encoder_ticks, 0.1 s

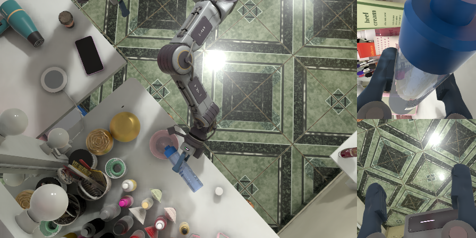R joints 161 -13 59 77 53 -78 7, 308 45 321, 0 0 -100, 0 -100 0, 72. L joints 104 11 -53 94 -40 58 -91, 468 530 77, 88 32 -34, -38 6 -92, 39. Torso joints 412. Base. Camera 496 557 1378, -10 -12 -99, -77 64 0
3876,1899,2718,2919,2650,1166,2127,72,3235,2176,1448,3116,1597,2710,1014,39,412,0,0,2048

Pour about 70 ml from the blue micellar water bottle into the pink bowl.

3876,1899,2718,2919,2650,1166,2127,72,3238,2173,1448,3118,1601,2705,1015,38,412,0,0,2048
